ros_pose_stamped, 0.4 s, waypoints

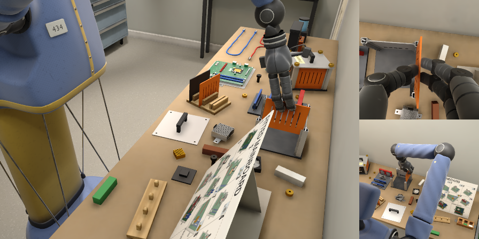R 849 58 184, 36 -8 -93, -2 -100 8, 0, tips 0 -11 176, 15 10 178, -15 9 178. Base. Camera 837 -772 662, -30 76 -57, 93 37 1
pose: {position: {x: 0.8494, y: 0.0585, z: 0.1842}, orientation: {x: 0.982, y: -0.003, z: 0.183, w: 0.041}}
gripper: {position: 0.0000}
thumb: {thumb_x: 0.0000, thumb_y: -0.0113, thumb_z: 0.1762}
index: {index_x: 0.0152, index_y: 0.0097, index_z: 0.1777}
middle: {middle_x: -0.0152, middle_y: 0.0088, middle_z: 0.1780}
base: {forward: 0.0000, left: 0.0000, turn_left: 0.000}

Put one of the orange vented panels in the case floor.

pose: {position: {x: 0.8481, y: 0.0588, z: 0.1217}, orientation: {x: 0.981, y: -0.004, z: 0.190, w: 0.038}}
thumb: {thumb_x: 0.0000, thumb_y: -0.0011, thumb_z: 0.1717}
index: {index_x: 0.0152, index_y: 0.0029, index_z: 0.1748}
middle: {middle_x: -0.0152, middle_y: 0.0003, middle_z: 0.1748}
